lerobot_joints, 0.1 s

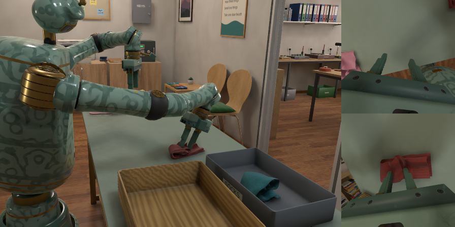R joints 87 0 -68 38 136 -148 -3, 563 -84 35, -42 -6 -91, 89 18 -42, 30. L joints 123 51 -92 121 148 -118 81, 420 206 211, 1 0 -100, -50 -87 -1, 60. Torso joints 246. Base. Camera 162 -1093 469, 30 91 -28, 95 -31 2
{"right_j1.pos": 86.9, "right_j2.pos": -0.1, "right_j3.pos": -68.3, "right_j4.pos": 37.5, "right_j5.pos": 136.4, "right_j6.pos": -148.5, "right_j7.pos": -3.2, "right_grip.pos": 27, "left_j1.pos": 123.0, "left_j2.pos": 50.9, "left_j3.pos": -91.8, "left_j4.pos": 121.1, "left_j5.pos": 148.3, "left_j6.pos": -117.8, "left_j7.pos": 80.8, "left_grip.pos": 54, "t1.pos": 245.9, "forward.pos": 0.0, "left.pos": 0.0, "turn_left.pos": 0.0}

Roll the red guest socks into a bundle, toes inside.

{"right_j1.pos": 86.9, "right_j2.pos": 2.1, "right_j3.pos": -68.6, "right_j4.pos": 42.7, "right_j5.pos": 136.8, "right_j6.pos": -147.7, "right_j7.pos": -1.1, "right_grip.pos": 32, "left_j1.pos": 123.1, "left_j2.pos": 50.9, "left_j3.pos": -91.8, "left_j4.pos": 121.1, "left_j5.pos": 148.3, "left_j6.pos": -117.8, "left_j7.pos": 80.9, "left_grip.pos": 54, "t1.pos": 245.9, "forward.pos": 0.0, "left.pos": -0.2, "turn_left.pos": 0.0}
